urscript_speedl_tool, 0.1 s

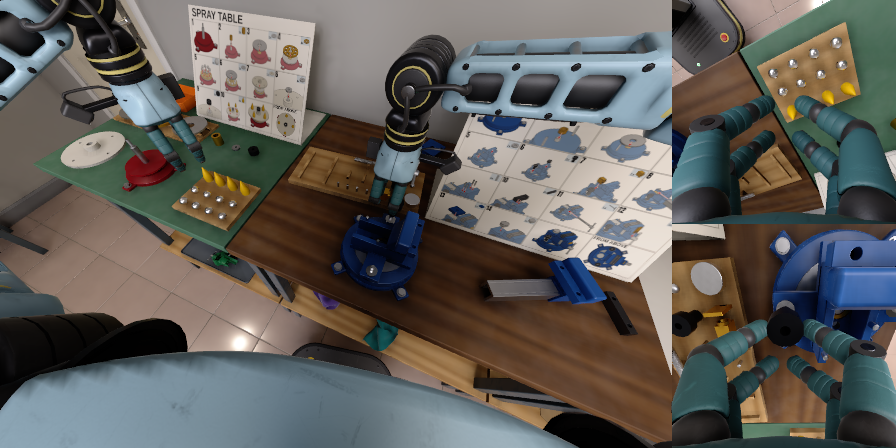R 103 344 293, 1 100 -1, -40 0 -92, 26, tips 19 -20 131, 19 22 131, -19 10 129, -19 -13 129. L -277 273 335, 0 100 0, -66 0 75, 16, tips 19 17 131, 19 -16 131, -19 -16 131, -19 16 131. Base. Camera 454, 0 83 56, 100 0 0

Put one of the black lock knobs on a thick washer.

speedl(in_tool([-0.002, 0.005, 0.027, 0.00, 0.00, 0.00]), a=5) # right
rq_move(231) # right
set_thumb([0.000, 0.028, -0.011]) # right
set_index([0.000, -0.040, -0.016]) # right
set_middle([0.000, -0.038, -0.016]) # right
set_ring([0.000, 0.036, -0.017]) # right
speedl(in_tool([0.000, 0.000, 0.000, 0.00, 0.00, 0.00]), a=5) # left
rq_move(218) # left
set_thumb([0.000, 0.000, 0.000]) # left
set_index([0.000, 0.000, 0.000]) # left
set_middle([0.000, 0.000, 0.000]) # left
set_ring([0.000, 0.000, 0.000]) # left
set_base([0.000, 0.000, 0.00])
